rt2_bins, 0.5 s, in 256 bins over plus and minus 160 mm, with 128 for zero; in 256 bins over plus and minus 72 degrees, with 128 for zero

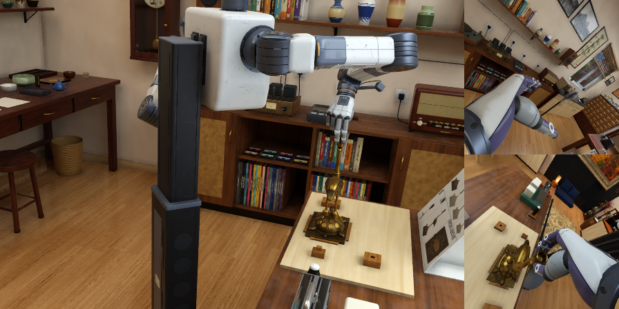R 419 -112 332, 0 0 -100, -75 -66 0, 22, tips 14 29 123, 25 66 125, 6 67 125, -10 40 61, -21 40 55. L 265 492 532, 79 -59 -14, -60 -80 -4, 96, tips 15 12 123, 21 -106 124, 4 -106 125, -13 -107 122, -28 -104 102. Base. Camera -566 -1277 782, 42 84 -34, 90 -43 6

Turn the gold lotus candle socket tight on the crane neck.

0 128 128 128 128 127 29 232 126 111 138 129 138 132 128 138 133 128 128 126 127 128 126 128 128 128 128 128 128 0 128 128 128 128 128 128 128 128 128 128 128 128 128 128 128 128 128 128
